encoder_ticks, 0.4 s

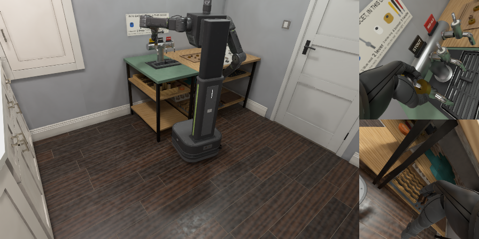R joints -40 13 0 85 0 -12 0, 164 -299 601, -7 -19 -98, 99 13 -10, 81, tips 13 -10 103, 18 89 104, 3 90 105, -11 90 102, -24 88 86. L joints 89 46 -104 88 70 -44 35, 619 205 993, -3 1 -100, -95 31 3, 28, tips 13 -19 104, 20 -61 105, 5 -60 105, -8 -33 49, -18 -33 44. Torso joints 800. Base. Camera -1464 989 1515, 74 -39 -55, -44 -90 5
1588,2196,2048,3012,2050,1910,2043,81,13,-10,103,18,89,104,3,90,105,-11,90,102,-24,88,86,3059,2570,865,3045,2843,1551,2442,28,13,-19,104,20,-61,105,5,-60,105,-8,-33,49,-18,-33,44,800,0,0,2048

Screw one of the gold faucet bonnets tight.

1587,2196,2049,3014,2050,1909,2043,81,13,-10,103,18,89,104,3,90,105,-11,90,102,-24,88,86,2952,2507,1044,2768,3364,1388,1409,14,15,-45,95,18,-45,101,5,-47,100,-9,-34,48,-18,-34,43,799,0,0,2048
